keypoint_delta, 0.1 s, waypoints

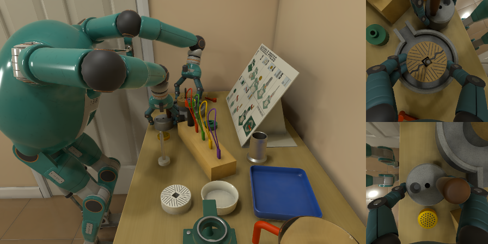R -102 473 866, -3 94 35, 100 0 9, 76, tips 0 -47 145, 12 47 147, -12 46 147. L -4 428 986, -23 89 -40, -87 -1 49, 75, tips 0 46 146, 12 -46 147, -12 -45 147. Base. Camera 1281, -2 49 87, 100 5 0

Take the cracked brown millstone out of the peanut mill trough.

R501479500485499499512499501t500493500i500506500m500507500 L499495500516502491488502509t500474495i500520498m500518498
